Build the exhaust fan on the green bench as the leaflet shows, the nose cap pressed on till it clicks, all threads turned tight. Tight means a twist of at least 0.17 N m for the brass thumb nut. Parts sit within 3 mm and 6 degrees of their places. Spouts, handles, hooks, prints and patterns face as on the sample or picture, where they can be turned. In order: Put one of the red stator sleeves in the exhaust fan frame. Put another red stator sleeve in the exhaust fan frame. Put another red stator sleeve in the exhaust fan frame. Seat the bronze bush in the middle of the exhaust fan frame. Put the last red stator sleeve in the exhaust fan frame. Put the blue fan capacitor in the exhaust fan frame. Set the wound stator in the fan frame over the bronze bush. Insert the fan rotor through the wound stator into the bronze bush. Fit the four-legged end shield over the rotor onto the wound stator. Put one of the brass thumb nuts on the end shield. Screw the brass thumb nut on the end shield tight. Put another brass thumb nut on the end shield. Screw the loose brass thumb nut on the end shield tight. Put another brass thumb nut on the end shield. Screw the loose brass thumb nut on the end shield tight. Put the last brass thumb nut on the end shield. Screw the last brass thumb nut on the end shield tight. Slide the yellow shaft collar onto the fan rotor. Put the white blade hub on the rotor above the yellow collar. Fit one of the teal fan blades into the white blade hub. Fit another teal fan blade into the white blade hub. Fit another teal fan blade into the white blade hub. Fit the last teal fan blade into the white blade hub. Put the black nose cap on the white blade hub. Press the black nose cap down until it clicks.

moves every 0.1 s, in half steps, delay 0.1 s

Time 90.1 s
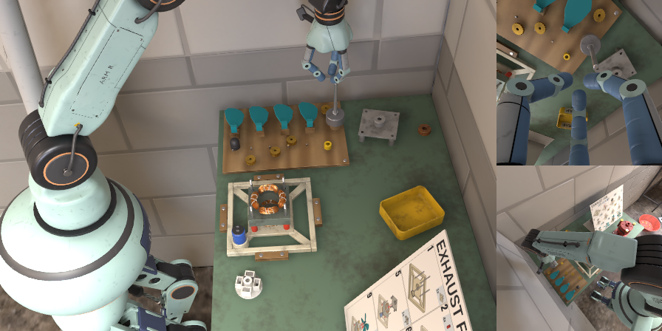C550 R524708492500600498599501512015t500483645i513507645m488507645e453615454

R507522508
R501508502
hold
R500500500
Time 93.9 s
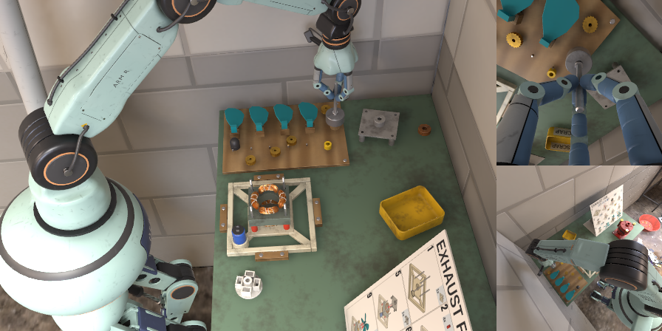C550 R525726494500600500599500512003t500491646i508505646m491505646e458622456

Ri491495494
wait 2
R500484500
R500468500
R499454496i490494494m511493493
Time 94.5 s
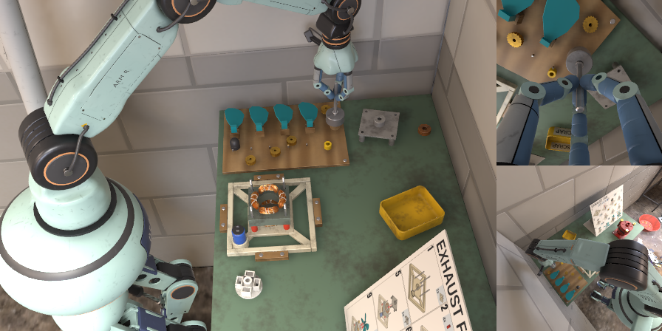C550 R526724494500600500599500512003t500491646i509505646m491506646e457621456

R495444491
R484444474t500509495i488493493m513492492
R469450454t500511494i487493492m514491491
R460458436i486492492m515491491
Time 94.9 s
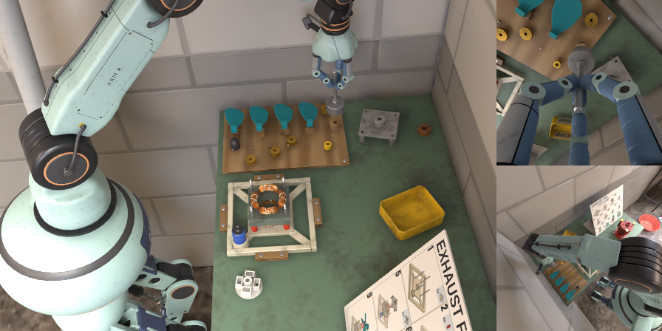C550 R523713490500600500599500512003t500491646i508505646m491505646e451613451

R455462427
R451462423
R448464421
R447466420
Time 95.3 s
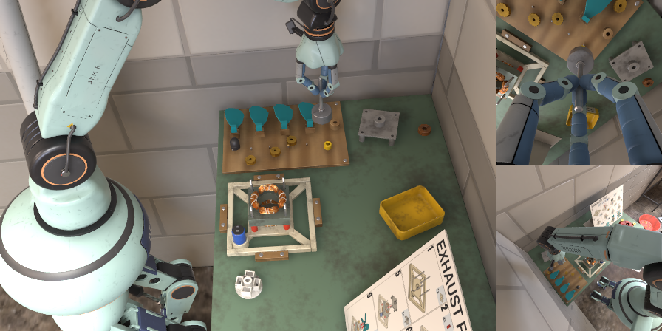C550 R513705474500600500599500512003t500491646i508504646m491505646e440601441

R449468419
R449472419
R448476417
R448484417
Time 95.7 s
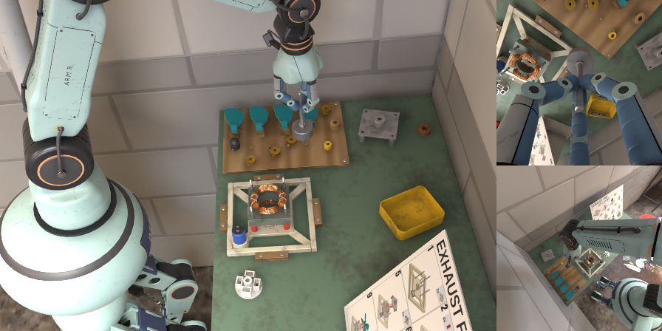C550 R502699456500600500599500512003t500491646i508504646m491505646e426593433

R448490417
R450502421
R454512426
R464528441
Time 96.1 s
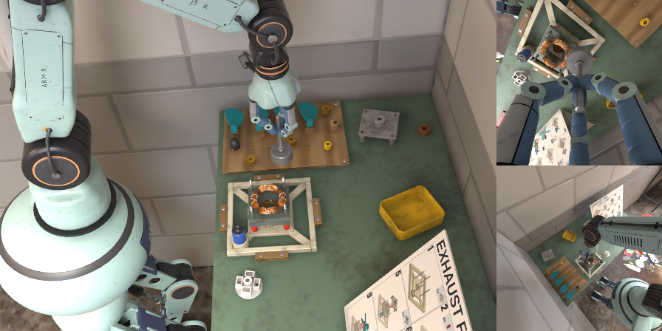C550 R491698439500600500599500512003t500491646i508504646m491505646e416590428

R473538457
R484542476
R493540488
R498532494
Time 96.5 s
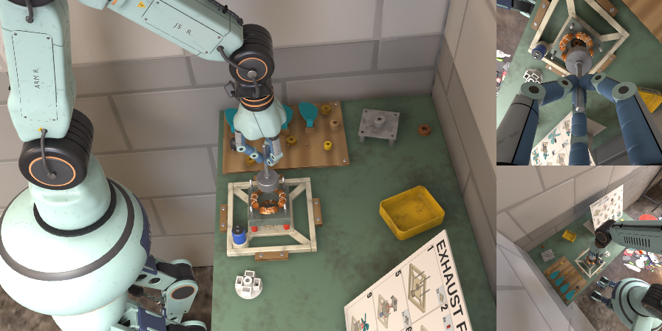C550 R485707431500600500599500512003t500491646i508504646m491505646e418590428

R499520498
R499510498
hold
hold
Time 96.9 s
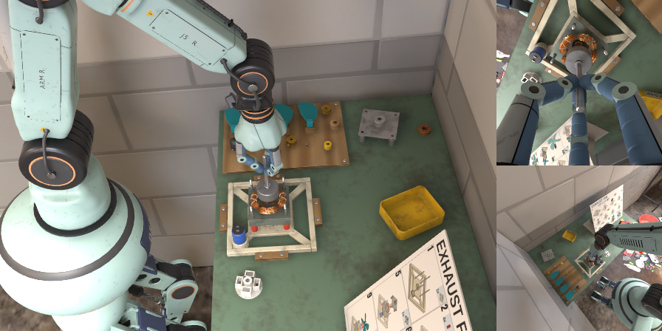C550 R485711430500600500599500512003t500491646i508504646m491505646e420591428

hold
R499500503
R497504503
R496506501
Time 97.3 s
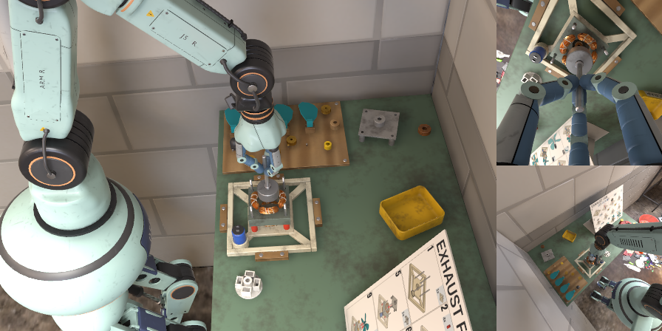C550 R485711430500600500599500512003t500491646i508504646m491505646e420591428

R496506501
R498506501
R498508501
R500508500
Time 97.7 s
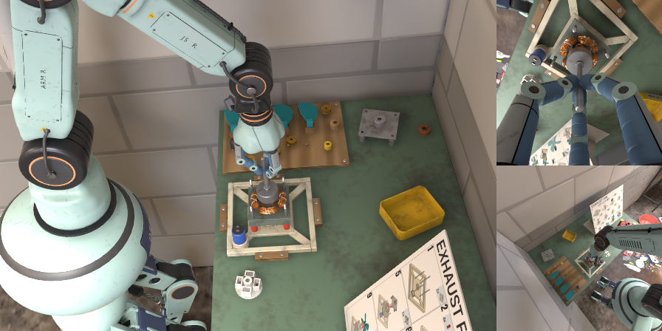C550 R484713430500600500599500512003t500491646i508504646m491505646e421591428

R501508502
R501510502
R500510500
R500508500
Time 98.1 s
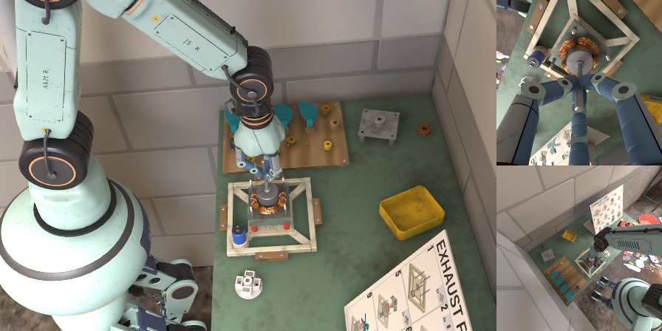C550 R485716431500600500599500512003t500491646i508504646m491505646e423592428

R500508500i486493490m515491490
R500510500
R500510500
R498508501
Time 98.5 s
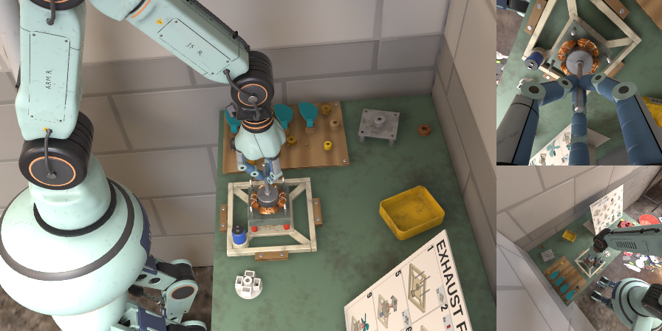C550 R485718431500600500599500512003t500491646i508504646m491505646e425592428

R498508501
R500508500
R500510500
R500510500
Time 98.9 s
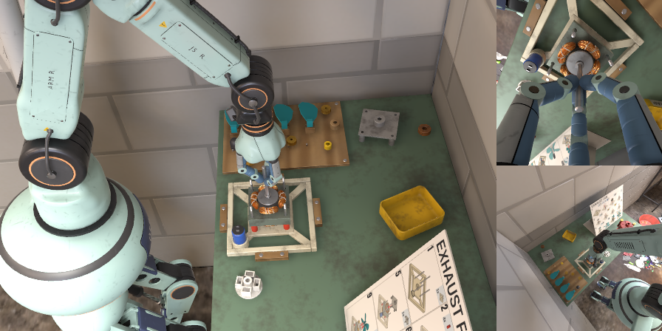C550 R485720431500600500599500512003t500491646i508505646m491505646e426593428

R500510500
R500498500
hold
hold
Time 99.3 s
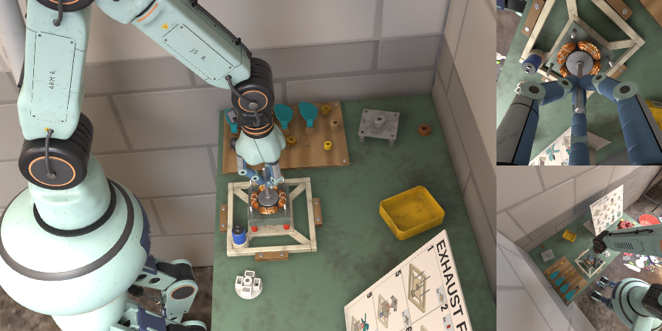C550 R485721431500600500599500512003t500492646i508505645m492505646e427593428

R498498501
hold
hold
R500496500
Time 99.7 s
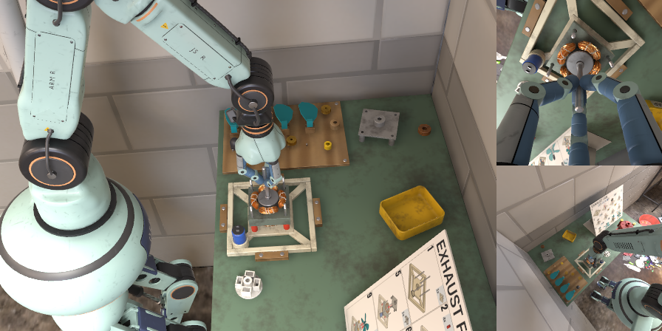C550 R484721431500600500599500512003t500492646i508505645m492505646e426593428

R500494500
R500494500
Ri486493492m515492490
hold
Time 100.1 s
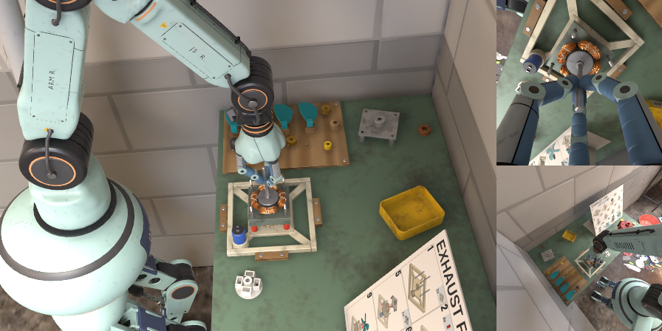C550 R484720431500600500599500512003t500492646i508505645m492505646e426593428

hold
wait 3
R502498499
hold
hold
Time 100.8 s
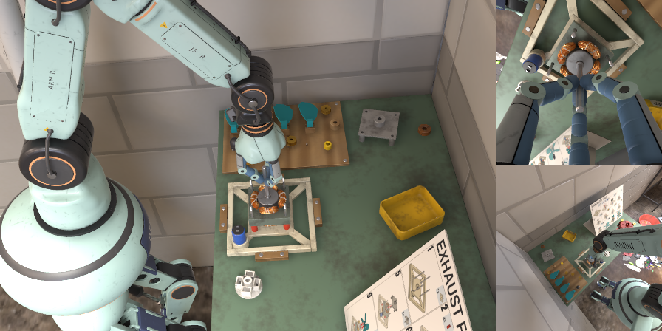C550 R485720431500600500599500512003t500492646i508505646m492505646e426593428

hold
hold
R497500499
R497502499
R500506500
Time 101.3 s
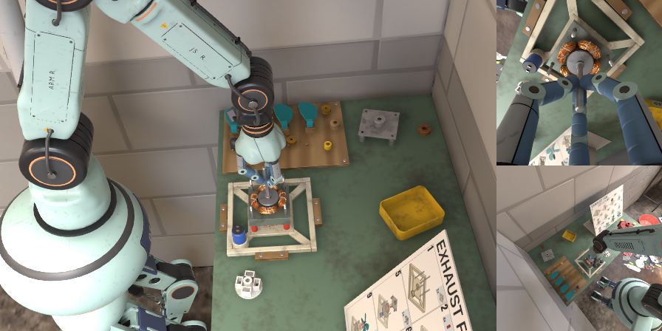C550 R484721431500600500599500512003t500492646i508505646m492505646e426593428

R500508500
R500498500
hold
hold
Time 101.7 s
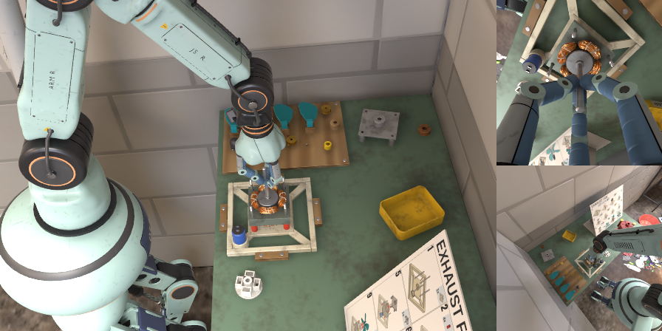C550 R484721431500600500599500512003t500492646i508505646m492505646e426593428

hold
hold
hold
R500494500
R500492500
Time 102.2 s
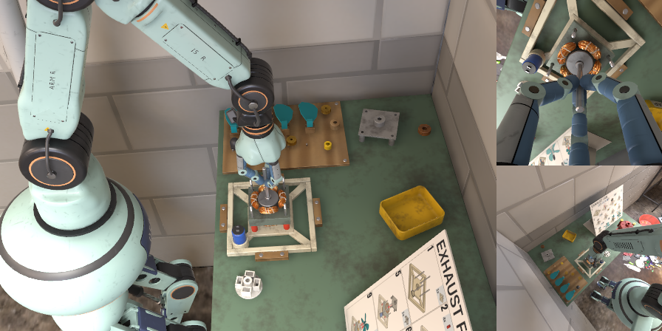C550 R484721431500600500599500512003t500492646i508505646m492505646e426593428

hold
hold
hold
R498498501
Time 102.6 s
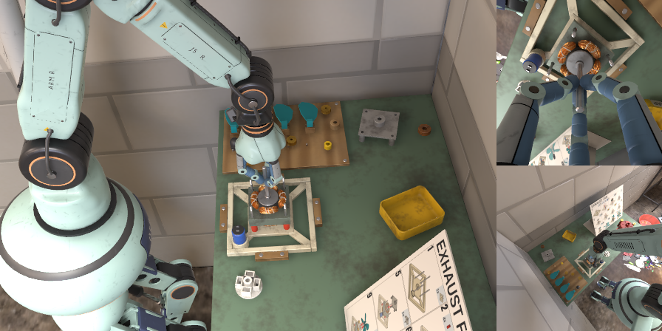C550 R484720431500600500599500512003t500492646i508505646m492505646e426593428

R498500501
hold
R501500502498498501500
R499500503
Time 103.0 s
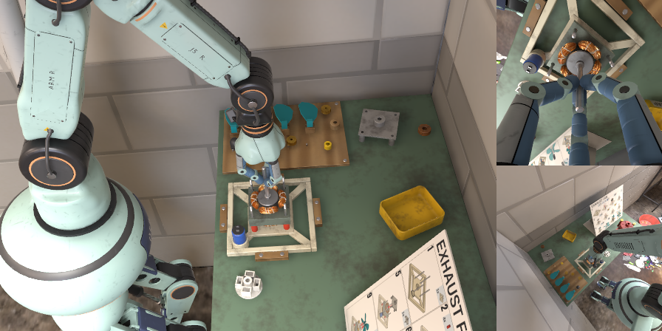C550 R484721431499600499599501513003t500492646i508505646m492505646e426593428

R498500501500500500500
hold
R497498499
R499498498
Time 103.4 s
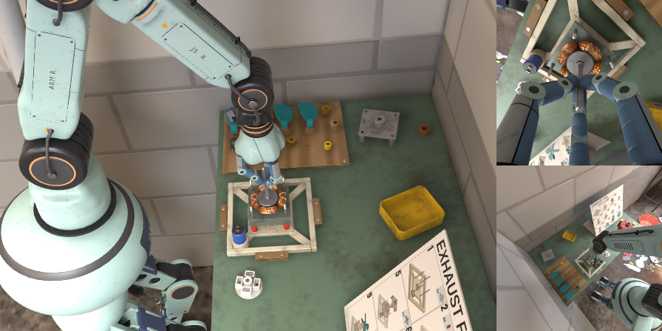C550 R484721431499600499599501513003t500492646i508505646m492505646e426593428

R501500497
hold
hold
R503498501
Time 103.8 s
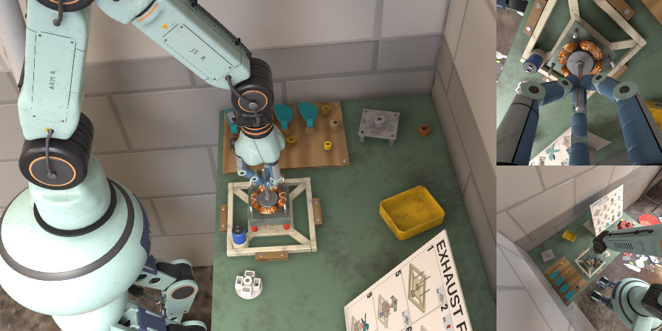C550 R484721430499600499599501513003t500492646i508505646m492505646e426593428

hold
R501500502
R499500503
R499502503
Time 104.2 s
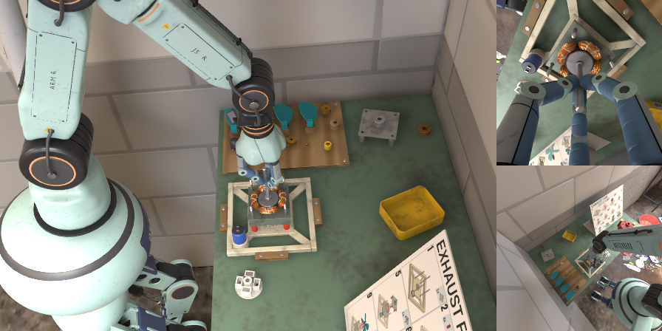C550 R484721431499600499599501513003t500492646i508505646m492505646e427593428

R498504501
R499508498
R499508498
R500508500
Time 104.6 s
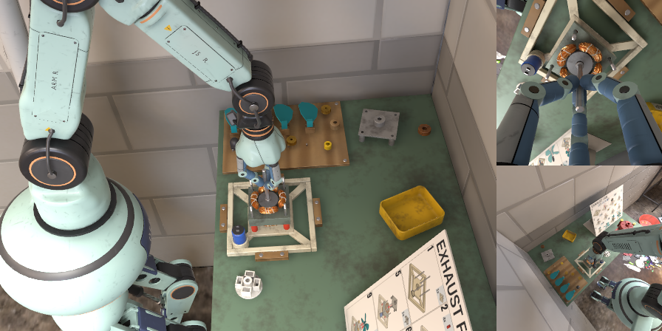C550 R484723431499600499599501513003t500492646i508505646m492505646e428594428

R500508500
R500506500
hold
hold
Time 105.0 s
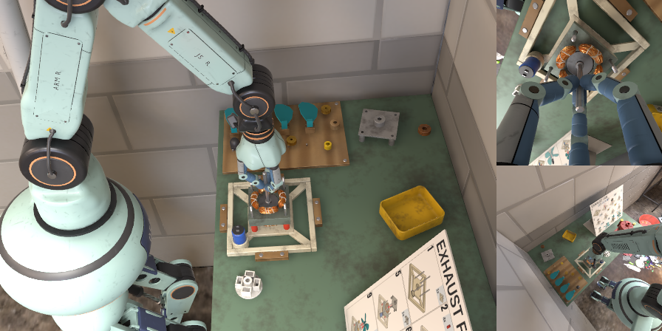C550 R484725431499600499599501513003t500492646i508505646m492505646e430594429

hold
Rt500505498i492496496m508496496
Rt500501500i499500500m501500500
Rt500498500i502501500m498501500
Rt500496499i504502499m497502499
Rt500490499i508505499m492504499
Rt500490500i508505500m492504500
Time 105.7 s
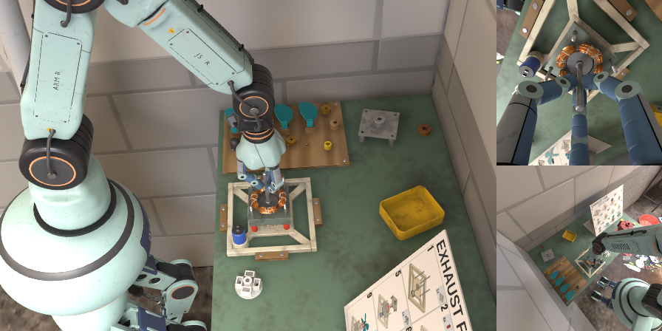C550 R484725431499600499599501513011t500487646i512507645m488507646e429594429

Rt500493501i505503501m494503501
R500496500t500494501i505503501m494503501
R500478500t500492500i507504500m493504500
R500458500i506504500
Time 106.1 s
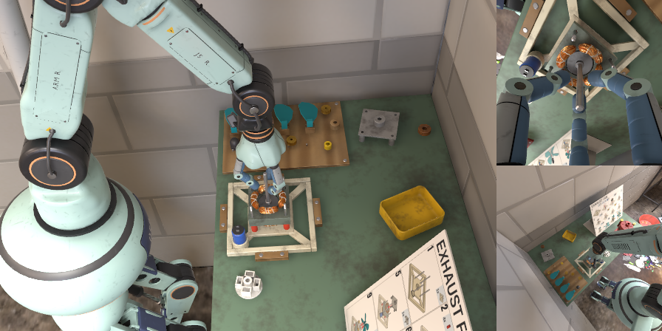C550 R484723431499600499599501513030t500477647i519511646m480511647e428594428

R501432504
R511420511
R536442533
R562478555
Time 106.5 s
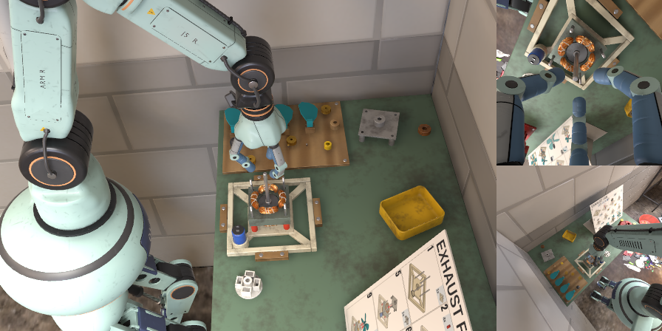C550 R488708434500600499599500513039t500473646i523514646m476514646e420591428

R577502567
R581512570
R576518569501502497500
R575520567
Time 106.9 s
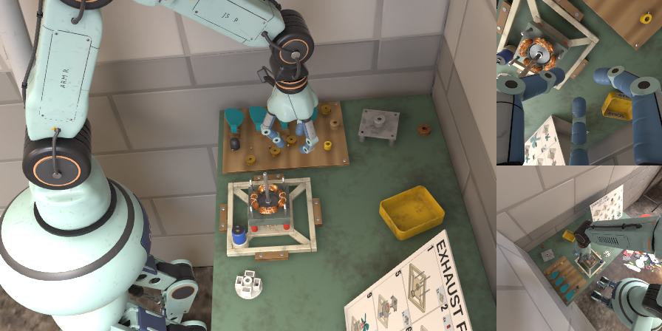C550 R505710449499600499599501512039t500473646i523514646m476514646e435597434

R575522565
R575524567
R575526567
R574528564
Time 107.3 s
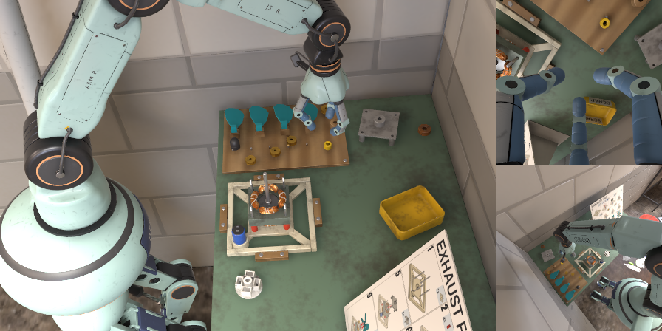C550 R521715463500600499599501512039t500473646i523514646m476514646e450608441

R575532565
R575532565
R575534565
R574536564
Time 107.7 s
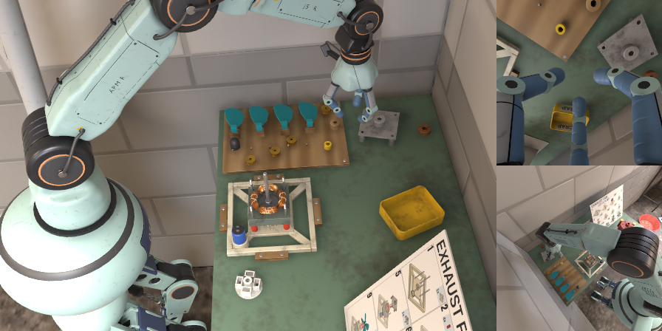C550 R537722478499600499599501512039t500473646i523514646m476514646e463624449

R568540559
R561544551
R539544534
R519540516
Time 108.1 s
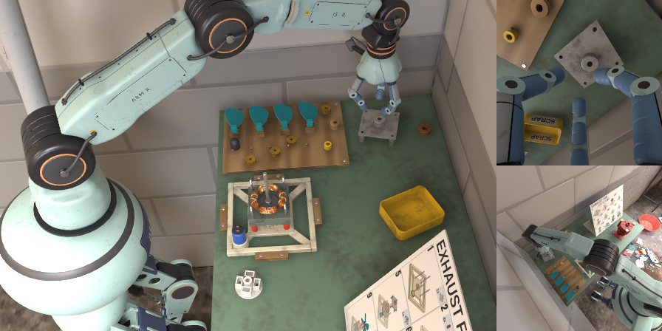C550 R550731489499600499599501512039t500473646i523514646m476514646e473645456

R506524504
R502508499502502499500
hold
R500500500
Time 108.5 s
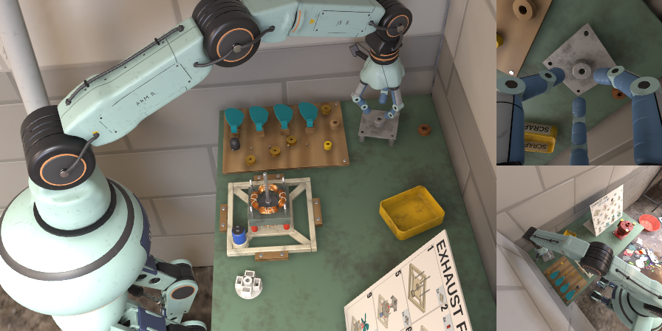C550 R551734489500600500599500511039t500473646i523514646m476514646e474647457

R500502500
R503512503
R508524503502498499500
R505534502
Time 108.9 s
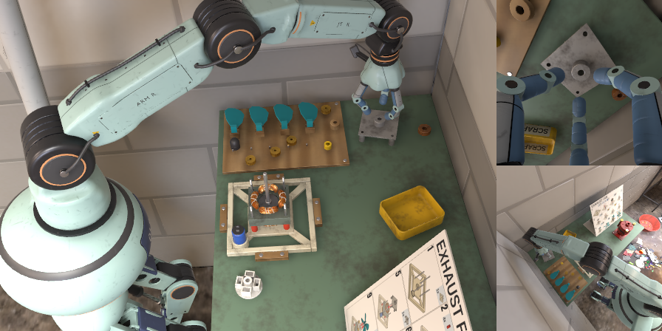C550 R551737490500600500599500512039t500473646i523514646m476514646e474649457

R503536501
R500532500
R500524500
R500514500
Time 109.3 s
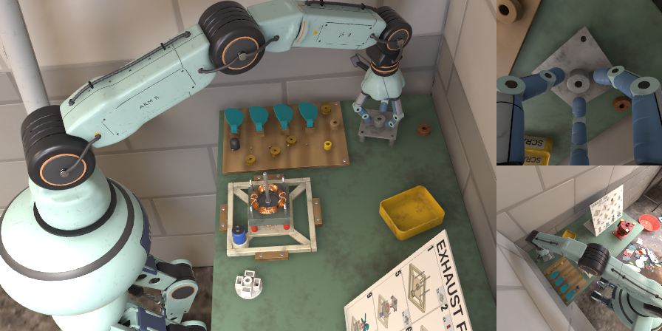C550 R551744490500600500599500512039t500473646i523514646m476514646e476653457

hold
R500500500
hold
Rt500504500i497497500m504498500
hold
Rt500504500i497498500
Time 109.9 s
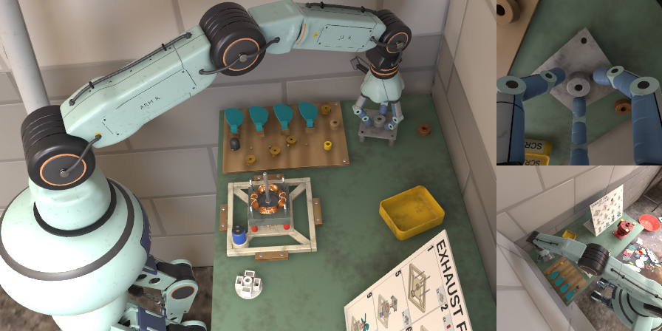C550 R551745490500600500599500512034t500475646i522512646m478513646e476653457

Rt500504500i496498500m504498500
Rt500504500i496498500m504498500
Rt500504500m504498500
Rt500504500i496498500m504498500
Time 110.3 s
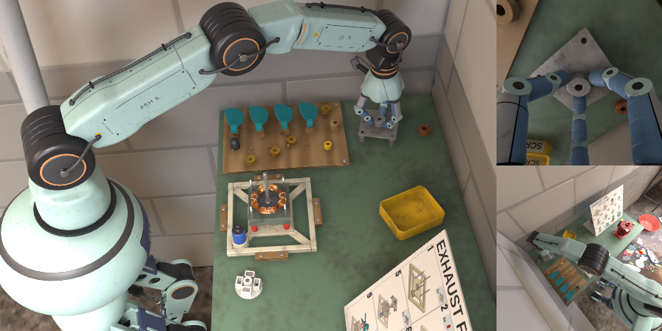C550 R551745490500600500599500512025t500480646i518510646m482511647e476653457

Rt500499500i496498500m499500500
Rt500504498i495497497m506496497
Rt500514493i483490490m518489490
Rt500520490i478487485m524486485
Ri479488487
Rt500518491
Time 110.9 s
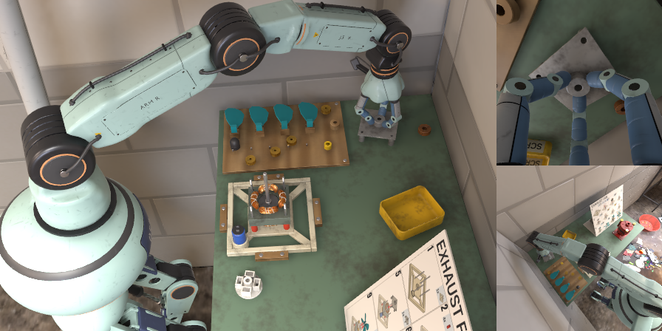C550 R551745490500600500599500512021t500481646i515509645m484510646e476653457

Rm521487487
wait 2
R499478498
R493456494
R474442478500498500500
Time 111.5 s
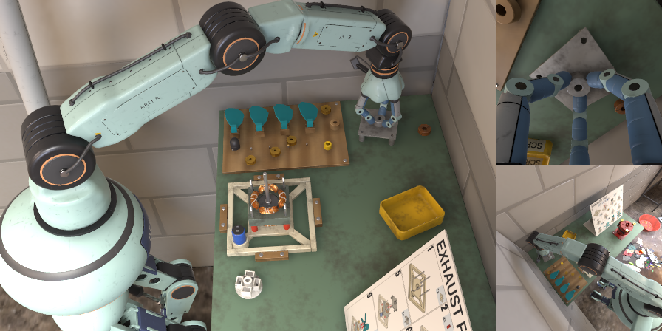C550 R551741490500600500599499512021t500482646i515509645m485510646e475649457

R454438460500496500500t500519490i479486486m522485485
R441438448500494500500t500521489i476485484m525484483
R435442444498494501500t500524487i473483481m527482480
R434444442498492501500t500525486i472483479m528481478
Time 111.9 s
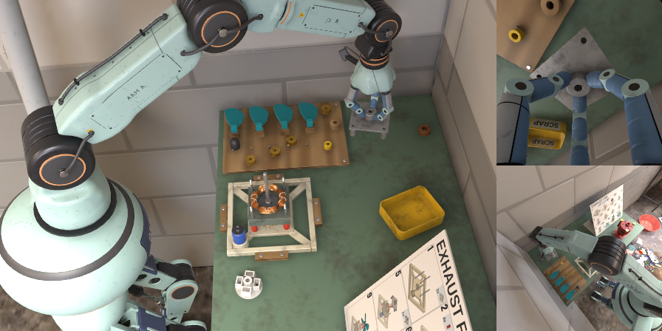C550 R541729481501600501599499515020t500481646i515509645m485510646e465627450

R434446440499492503500
R434448440499492503500
R434448440498490501500
R432450441498490501500
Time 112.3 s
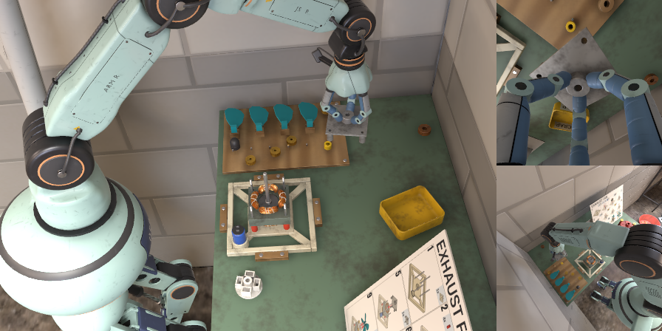C550 R527717468501600500598499521020t500482646i515509645m485509646e452610442

R431452439499490503500
R431452439499490503500
R430454437499492503500
R430456437499492503500i473482480
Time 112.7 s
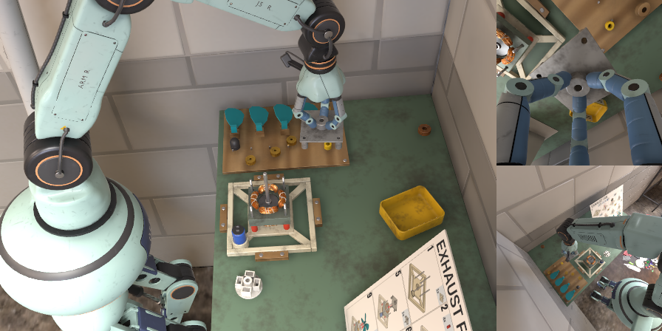C550 R511707454501600500596499529020t500482646i515509645m485509646e436598435

R430460435498492501500
R427474434498492501500
R425490433499492503500
R430510437499494503500
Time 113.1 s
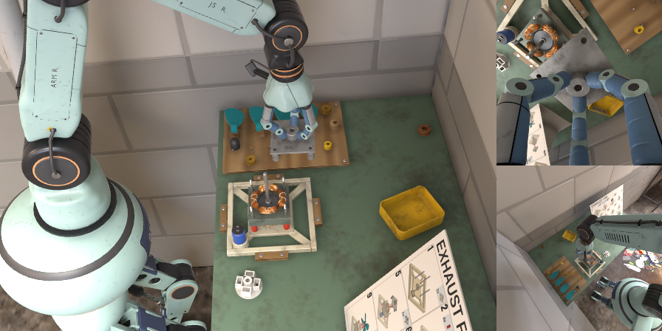C550 R496700440501600500594499534020t500481646i515509645m485509645e420591429

R440526444498494501500
R464536467
R486538486
R499526498
